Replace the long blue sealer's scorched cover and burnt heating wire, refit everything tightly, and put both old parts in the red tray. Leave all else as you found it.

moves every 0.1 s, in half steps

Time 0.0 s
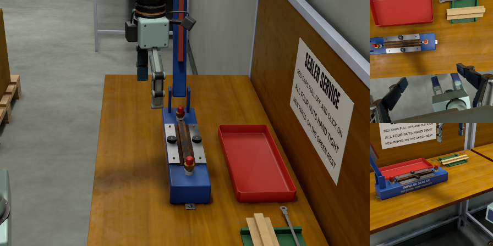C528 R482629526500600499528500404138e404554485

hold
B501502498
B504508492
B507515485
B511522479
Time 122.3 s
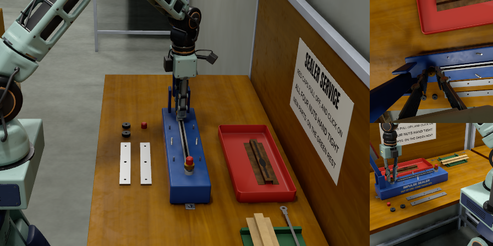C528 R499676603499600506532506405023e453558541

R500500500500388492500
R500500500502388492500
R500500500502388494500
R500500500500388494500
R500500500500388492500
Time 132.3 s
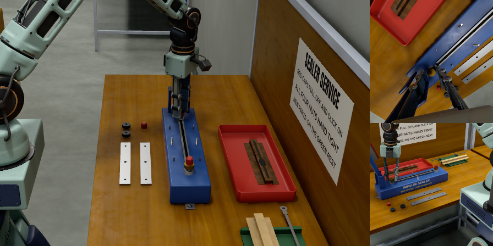C528 R499676603500600507461506408030e450557545

R500500500500428496500
R502500500500402494500
R502500500500390492500
R502500500500390492500
R502500500500388492500
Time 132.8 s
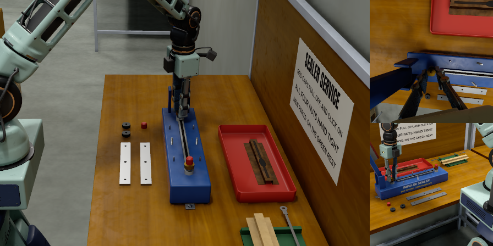C528 R499676603499600506551506414025e455559540

R502500500500388492500
R500500500502388492500
R500502500502390492500
R500502500500388492500e528516472
R500500500500390492500
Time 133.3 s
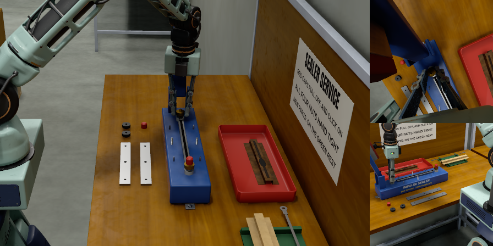C528 R499676603499600506600501503025e461562533

R500500500500390492500
R500500500500390492500
R500500500502388492500
R500502500504388492500
R500502500504388492500
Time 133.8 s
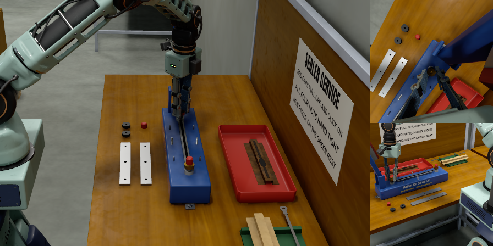C528 R500676603499600506548496588025e468567527

R500500500502388492500
R498502500502390492500
R498502500504390494500e526526470
R498502500502390494500
R500502498502396496500
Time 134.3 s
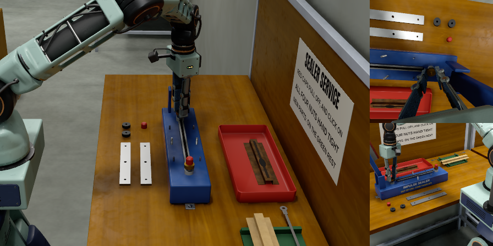C528 R500675604500600506448495585024e474573521

R500502498502436498500
hold
hold
R500502500500500500500
R500502500500502500510
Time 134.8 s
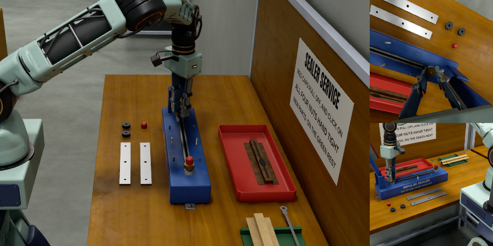C528 R500675604500600507433495574025e476575519

R500500500500518502508
R500498500500542502500
R500498500500572504500
R500498500500596506500
R500500500498608508500e481480519
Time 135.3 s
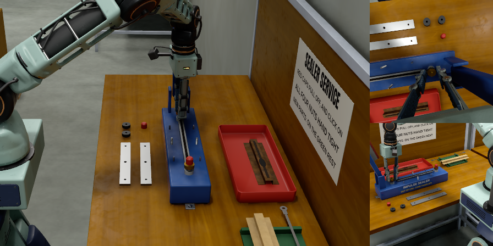C528 R500675603500600507488493599033e473571522

R500500502498610506500
R500500502500610506500
R500498500500612506500
R500498498500612508500
R500500500500610508500
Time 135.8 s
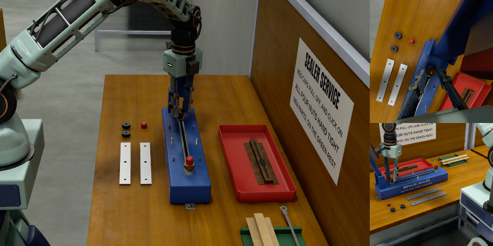C528 R499675603499600507580497560033e466565528

R500500500500610506500
R500500500498612506500
R500500500500612508500e479488521
R500500502500610508500
R500500500500610508500
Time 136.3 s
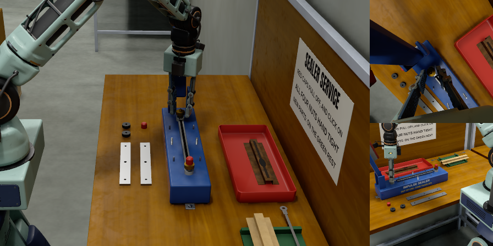C528 R499676603499600507591503460033e460561534

R500498502500610506500
R500500498498610506500
R500500498498612508500
R500500500500610508500
R500500500500610506500
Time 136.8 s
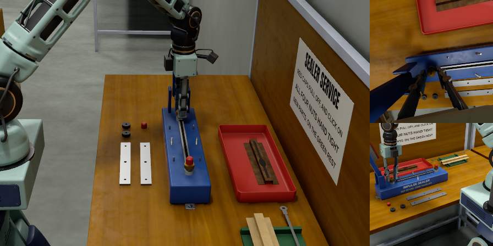C528 R499676603499600507511507401033e453558541

R500502500500610506500
R500500502500604506500
R500500500500564504500
R500500500500524502500
hold
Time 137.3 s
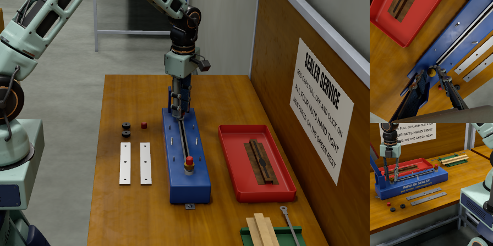C528 R500676603500600507452506413033e449557546

hold
R500500500500480498467
R500500500500456498500
R500500500500426496500e521502479
R500500500500402494500
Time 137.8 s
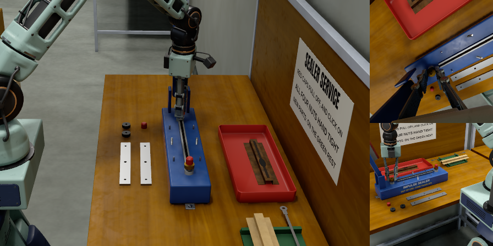C528 R499676603499600506492506401024e451558543

R500500500500392492500
R500500500502392492500
R500500500502390494500
R500500500502388494500
R500500500502390492500
